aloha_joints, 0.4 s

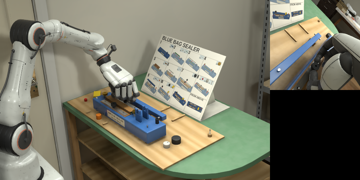R joints -25 21 98 -64 87 90, 610 100 80, 0 -1 -100, 26 -96 1, 13, tips 23 42 154, 26 90 156, 9 63 99, -14 58 88, -30 58 79. Torso joints 457. Base. Camera -321 -1293 960, 52 73 -44, 80 -60 -5
[-0.429, 0.365, 1.708, -1.124, 1.510, 1.573, 0.10, 0.023, 0.042, 0.154, 0.026, 0.090, 0.156, 0.009, 0.063, 0.099, -0.014, 0.058, 0.088, -0.030, 0.058, 0.079, 0.457, 0.000, 0.000, 0.000]

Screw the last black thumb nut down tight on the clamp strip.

[-0.429, 0.366, 1.708, -1.124, 1.511, 1.572, 0.01, 0.007, 0.051, 0.154, 0.041, 0.082, 0.156, 0.009, 0.063, 0.099, -0.014, 0.058, 0.088, -0.030, 0.058, 0.079, 0.457, 0.000, 0.000, 0.000]
